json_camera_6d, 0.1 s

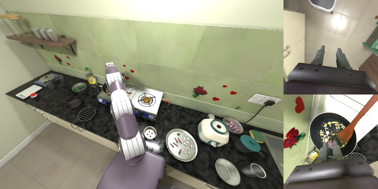R -268 -121 924, -14 39 91, 24 90 -35, 18. L -497 551 387, -7 68 73, -26 69 -67, 39. Base. Head -69 46. Camera 867, 0 -70 -72
{"right": {"position": [-0.268, -0.121, 0.924], "rotation": [0.961, -0.171, 0.217, 0.240, 0.904, -0.354], "gripper": 0.018}, "left": {"position": [-0.497, 0.551, 0.387], "rotation": [0.962, 0.239, -0.129, -0.262, 0.692, -0.673], "gripper": 0.039}, "base": [0.000, 0.000, 0.000], "head": [-1.199, 0.798]}

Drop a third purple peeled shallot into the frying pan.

{"right": {"position": [-0.267, -0.121, 0.923], "rotation": [0.961, -0.170, 0.218, 0.240, 0.904, -0.353], "gripper": 0.016}, "left": {"position": [-0.496, 0.551, 0.386], "rotation": [0.962, 0.240, -0.128, -0.262, 0.692, -0.672], "gripper": 0.039}, "base": [0.036, 0.000, 0.002], "head": [-1.196, 0.798]}
